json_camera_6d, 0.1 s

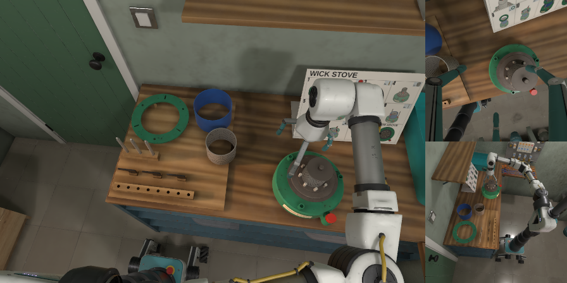R 268 32 844, 4 45 89, 59 71 -38, 158, tips 0 -86 200, 74 43 200, -74 43 200. Base. Camera 1893, -4 -45 -89
{"arm": {"position": [0.268, 0.032, 0.844], "rotation": [0.805, -0.545, 0.232, 0.591, 0.710, -0.383], "gripper": 0.158, "thumb": [0.000, -0.086, 0.200], "index": [0.074, 0.043, 0.200], "middle": [-0.074, 0.043, 0.200]}, "base": [0.000, 0.000, 0.000]}

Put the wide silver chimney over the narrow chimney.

{"arm": {"position": [0.200, 0.013, 0.872], "rotation": [0.795, -0.557, 0.240, 0.605, 0.700, -0.379], "gripper": 0.158, "thumb": [0.000, -0.086, 0.200], "index": [0.074, 0.043, 0.200], "middle": [-0.075, 0.043, 0.200]}, "base": [0.000, 0.000, 0.000]}
